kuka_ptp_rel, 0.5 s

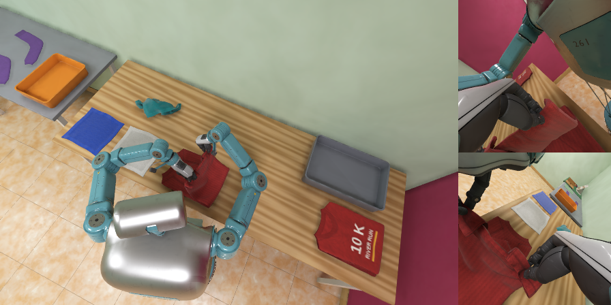R joints 85 23 -52 88 80 -95 -15, 529 -84 223, -6 -17 -98, 30 94 -18, 2, tips 14 32 126, 22 48 125, 3 50 126. L joints 82 25 -62 113 102 -71 -25, 360 -31 223, -6 -17 -98, 30 94 -18, 2, tips 14 -36 125, 20 -52 126, 6 -53 125. Torso joints 260. Base. Camera 2 -184 1296, 44 -2 -90, 12 -99 8

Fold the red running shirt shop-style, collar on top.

R: PTP_REL {A1 -0.33, A2 -5.67, A3 -4.48, A4 -5.96, A5 -4.48, A6 1.42, A7 -0.73}
R: GRIP(0.0)
L: PTP_REL {A1 -7.95, A2 6.38, A3 1.72, A4 0.63, A5 1.52, A6 2.42, A7 -9.58}
L: GRIP(0.0)
